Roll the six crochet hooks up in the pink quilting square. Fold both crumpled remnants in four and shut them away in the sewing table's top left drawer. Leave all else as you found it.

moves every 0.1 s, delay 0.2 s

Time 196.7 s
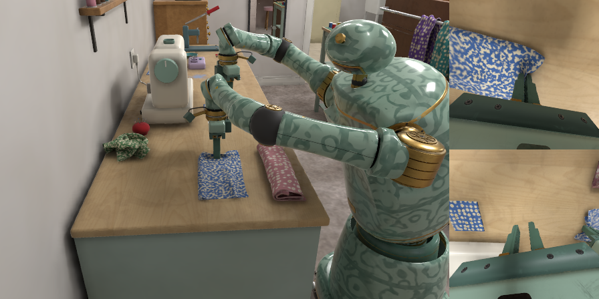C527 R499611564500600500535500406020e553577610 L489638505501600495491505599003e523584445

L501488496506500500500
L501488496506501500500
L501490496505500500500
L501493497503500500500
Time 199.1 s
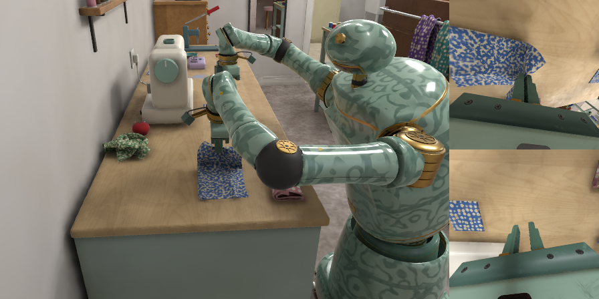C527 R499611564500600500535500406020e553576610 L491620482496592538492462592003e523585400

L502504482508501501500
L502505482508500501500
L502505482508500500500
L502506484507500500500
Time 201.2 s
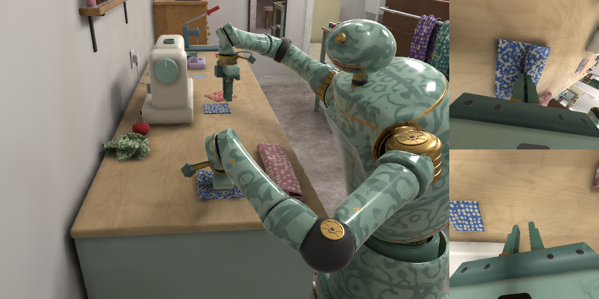C527 R499611564500600500535500406020e553576610 L493633460495577564494436576003e541607371

hold
hold
hold
L500498500500500500515
hold
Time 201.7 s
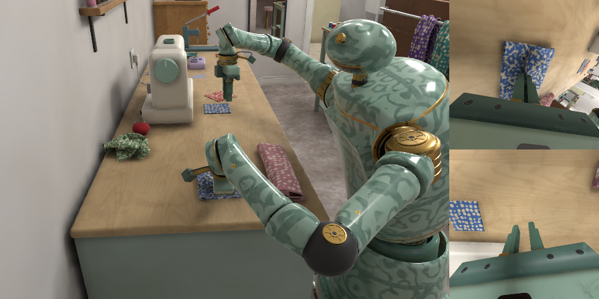C527 R499611564500600500535500406020e553576610 L493635459494577564494436577003e542609370

L501497499
hold
hold
hold
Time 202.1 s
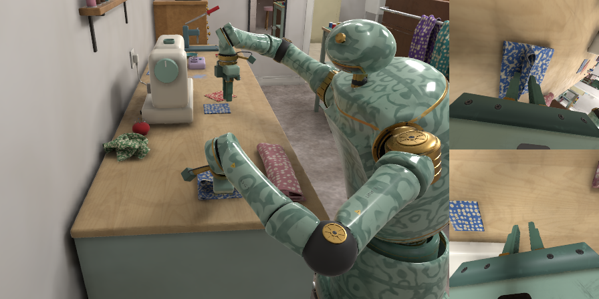C527 R499611564500600500535500406020e553576610 L493634458495577564494436576018e542608370

L501499494498500500500
L501498488497500500500
L501497485496500500500
L501497485495500499500
L502497485494500499500
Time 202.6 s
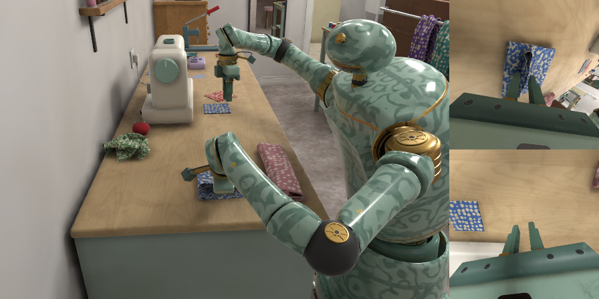C527 R499611564500600500535500406020e553576610 L494634456495578562493438578018e542607369

L502496485493500500500
L502494485492500500500
L502491486491500499500
L501484488489500499500
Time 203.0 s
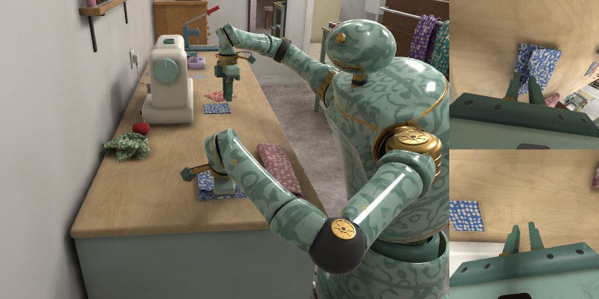C527 R499611564500600500535500406020e553576610 L494632450495583556493444583018e544604367

L501477490487500499500
L499475494487498499500
L496477498487495499500
L492481502489490500500
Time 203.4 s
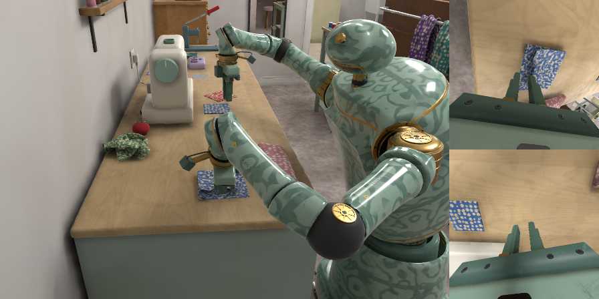C527 R499611564500600500535500406020e553576610 L494626445496590543492457590018e542596368

L489484505492486501500
L487485507493484501500
L486486508493484501500
L486486508493484501500
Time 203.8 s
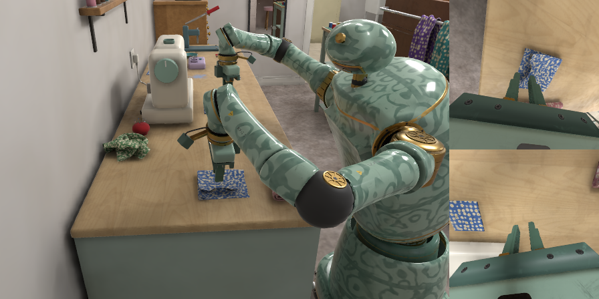C527 R499611564500600500535500406020e553576610 L492619445493595529483470594018e537585374

L487486507493483501500
L487486507492483501500
L487486508492484502500
L487486508493484502500
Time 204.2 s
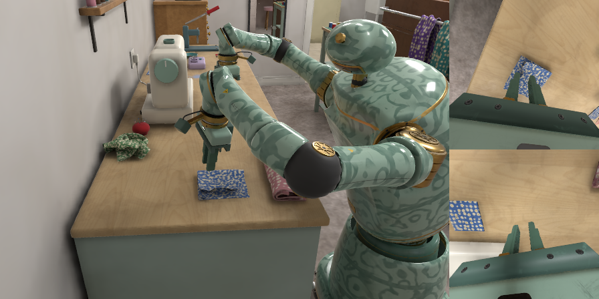C527 R499611564500600500535500406020e553576610 L486613448487598517461479590018e533576382

L488486506494485502500
L493491504496490501500
L498496502
hold
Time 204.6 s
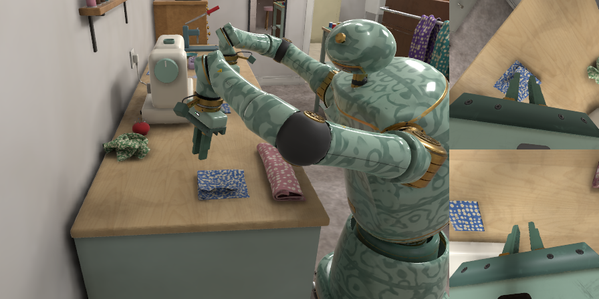C527 R499611564500600500535500406020e553576610 L480607451483599502439488578018e531567393

hold
hold
B500493500
B500481500
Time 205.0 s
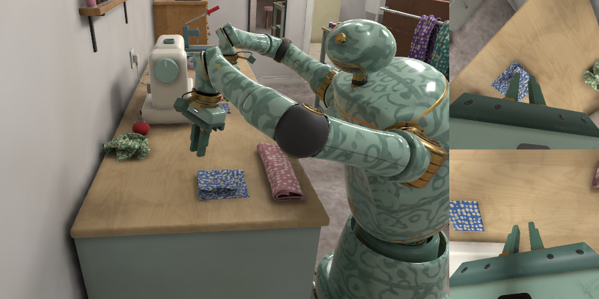C527 R499611564500600500535500406020e553576610 L479606452483598500436489576018e530565395

B500467500
B500455500
B500446500
B500441500
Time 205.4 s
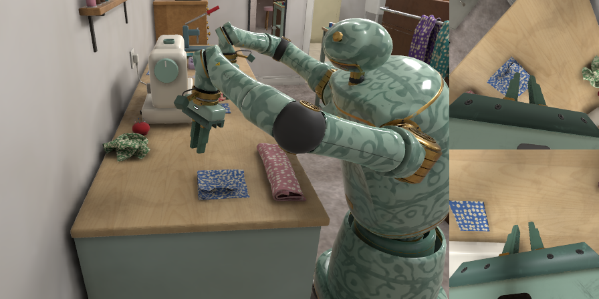C527 R499611571500600500535500406020e552576617 L479606459483598500436488576018e530565402

B500440500
B500444500
B500451500
B500461500
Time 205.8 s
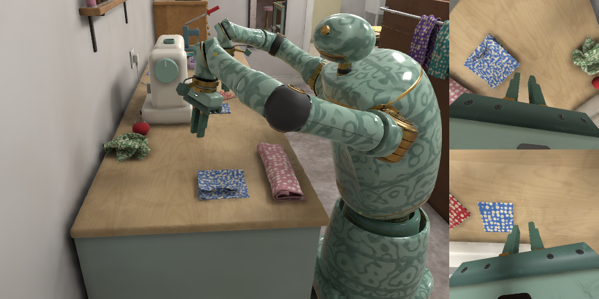C527 R497611592500600500535500406020e550576641 L477606479483598500436489576018e528565425

B500474500
hold
hold
hold
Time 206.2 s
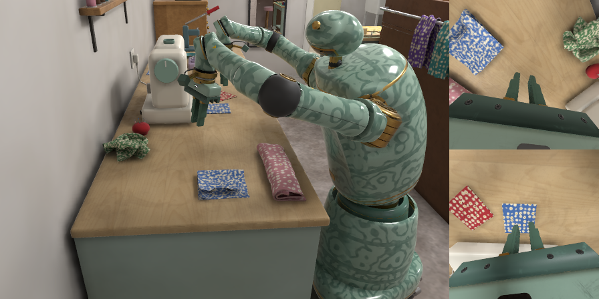C527 R496611612500600500535500406020e549576657 L476606499483598500436489576018e527565442

hold
hold
L490501497504494500500
L478503494508488501500
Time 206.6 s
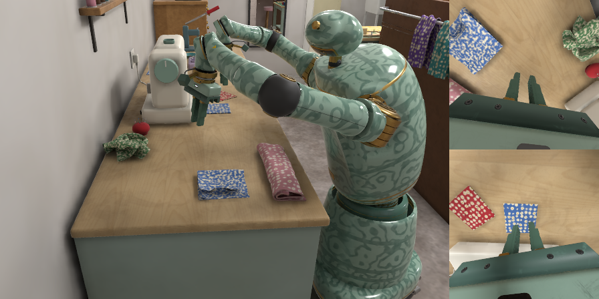C527 R496611612500600500535500406020e549576658 L476606499483598500436489576018e527565442

L472505494510486501500
L472505494510486502500
L474504494510486502500
L474504494510485501500
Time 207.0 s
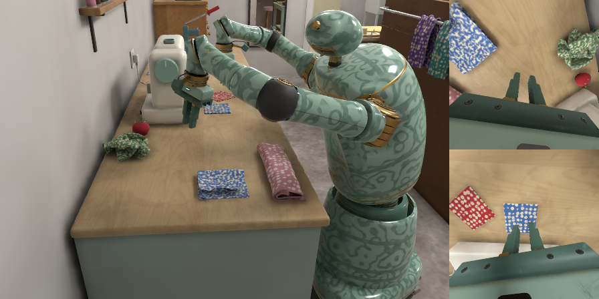C527 R496611612500600500535500406020e549576658 L468607497482598506427482566018e526568442

L472504494510485501500
L472504495510485502500
L472504494509486502500
L473504495509486502500
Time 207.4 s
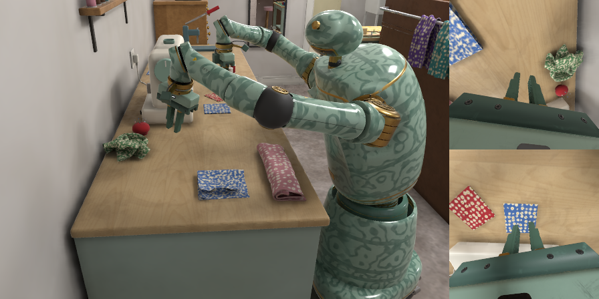C527 R496611612500600500535500406020e549576658 L458609495479597515417474549018e524573443

L473507497510486502500
L474510500511486502500
L475516507511489501500
L475520512511491500500
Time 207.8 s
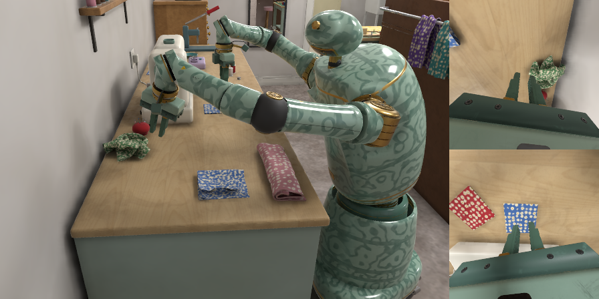C527 R496611612500600500535500406020e549576658 L445612492472593523409467524018e522577445

L476524517511492500500
L479523516510493501500
L488515511506496501500
hold
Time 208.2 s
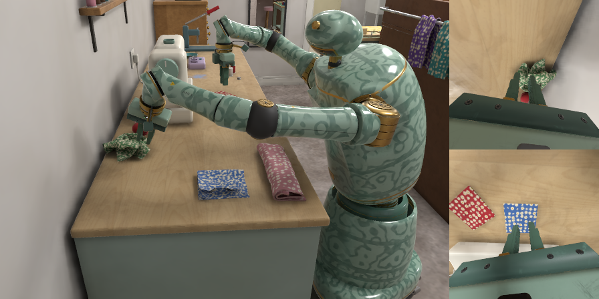C527 R496611612500600500535500406020e549576658 L435620496469589533406465505018e519584453

L500499501
hold
L500500501
L498506504
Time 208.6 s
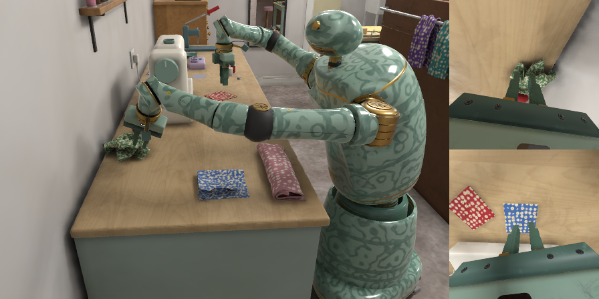C527 R496611612500600500535500406020e549576658 L432625499467587537406465500018e518587456

L497512506
L497515506
L498514505
L500511505e500503501
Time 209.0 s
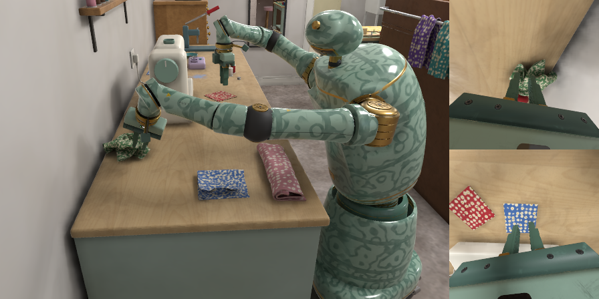C527 R496611612500600500535500406020e549576658 L431626499467587537406465500018e517588458

L500511505e501503501
L500507502
L501502501501500500500
L501499500
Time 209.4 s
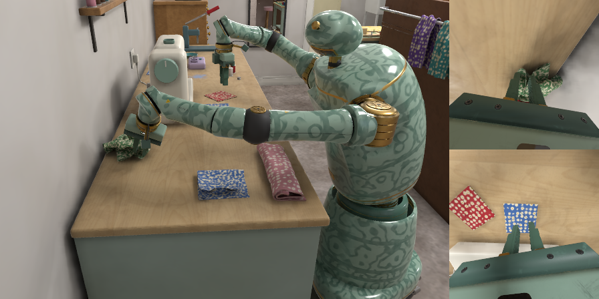C527 R496611612500600500535500406020e549576658 L430633502467587537407464500018e517591459

hold
hold
hold
hold
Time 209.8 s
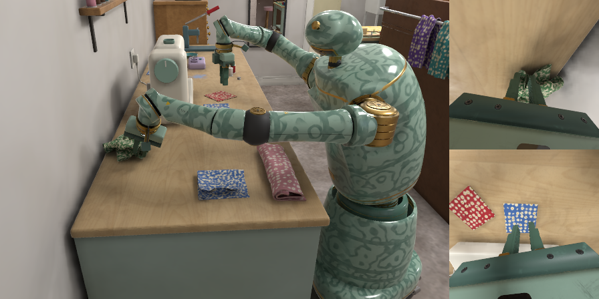C527 R496611612500600500535500406020e549576658 L430634502467587537407464500018e517591459

L500500503
L500500505
hold
hold
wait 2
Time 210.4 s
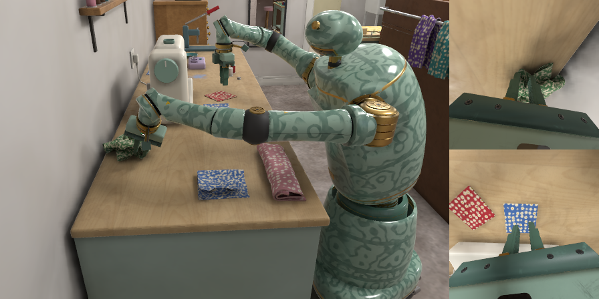C527 R496611612500600500535500406020e549576658 L430634503467587538407464500018e517591461

L500499500500500500482
hold
hold
hold
hold
